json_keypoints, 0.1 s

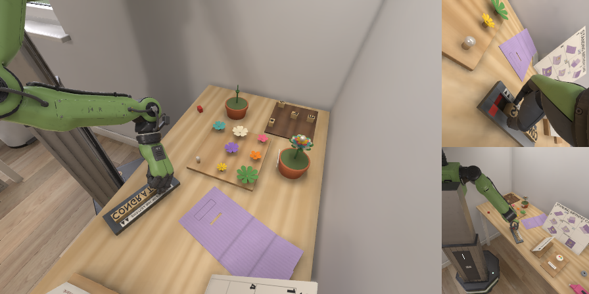R 92 -446 30, -46 -1 -89, 23 -97 -11, 18, tips 14 23 124, 15 68 125, 7 45 64, -10 43 57. Base. Camera 85 -832 565, 35 58 -74, 85 -53 -1
{"arm": {"points": [147.1, -444.7, 137.0, 87.5, -427.4, 32.5, 96.1, -464.2, 28.4], "thumb": [14.4, 23.4, 124.2], "index": [15.3, 67.8, 124.7], "middle": [6.8, 44.9, 64.0], "ring": [-9.7, 42.7, 57.3]}, "base": [0.0, 0.0, 0.000]}

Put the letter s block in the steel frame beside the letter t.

{"arm": {"points": [147.1, -445.2, 136.9, 87.2, -426.2, 32.6, 96.5, -466.1, 28.1], "thumb": [14.6, 23.3, 124.2], "index": [15.3, 73.7, 125.8], "ring": [-9.7, 42.7, 57.4]}}
